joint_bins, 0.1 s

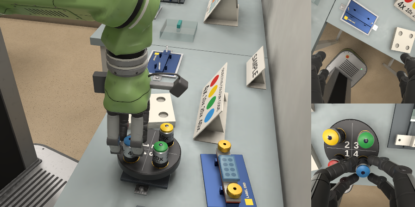R joints -8 16 40 39 142 115 -143, 589 -122 89, 0 0 -100, 39 -92 0, 15, tips 19 -16 147, 18 16 146, -18 16 147, -18 -16 147. L joints 0 -54 61 118 119 149 -106, 326 199 222, 22 0 -98, 69 -71 15, 126, tips 18 74 147, 18 -74 147, -18 -74 147, -18 74 147. Torso joints 795. Camera 827 -467 481, -39 70 -60, 87 49 2

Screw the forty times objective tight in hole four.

128 128 130 124 130 124 93 31 128 128 128 128 128 128 128 128 128 128 128 128 128 128 128 128 128 128 128 255 128 128 128 128 128 128 128 128 128 128 128 128 128
